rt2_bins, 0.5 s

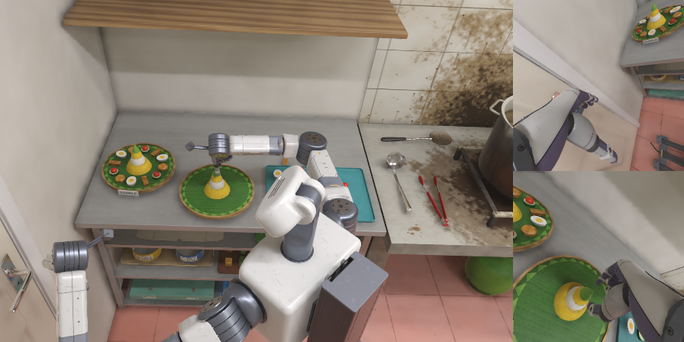R 623 -255 140, -1 0 -100, 67 -74 -1, 23, tips 15 20 124, 15 74 126, 6 43 74, -10 40 65, -22 40 59. L 492 386 244, 0 0 -100, -100 0 0, 96, tips 15 12 123, 21 -106 124, 4 -106 125, -13 -107 122, -28 -104 102. Base. Camera -299 550 1268, 49 -54 -68, -72 -70 4

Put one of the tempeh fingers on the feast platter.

0 81 101 129 127 127 193 193 128 128 128 128 128 128 128 128 128 128 128 128 128 128 128 128 128 128 128 128 128 0 128 128 128 128 128 128 128 128 128 128 128 128 128 128 128 128 128 128
